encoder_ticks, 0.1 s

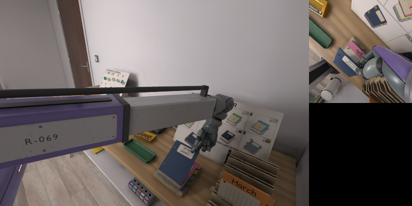R joints -2 83 302 -1 -110 -21, 693 19 110, -86 -24 -45, 38 28 -88, 0, tips 16 40 123, 24 54 121, 7 51 123, -8 29 64, -17 31 56. Torso joints 693. Base. Camera 321 -305 517, 46 80 -38, 87 -49 1
2030,2992,302,2040,796,1812,0,16,40,123,24,54,121,7,51,123,-8,29,64,-17,31,56,693,0,0,2048

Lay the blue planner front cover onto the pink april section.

2027,2977,314,2038,811,1816,0,16,62,113,22,47,119,5,39,116,-9,29,62,-17,31,57,693,0,0,2048
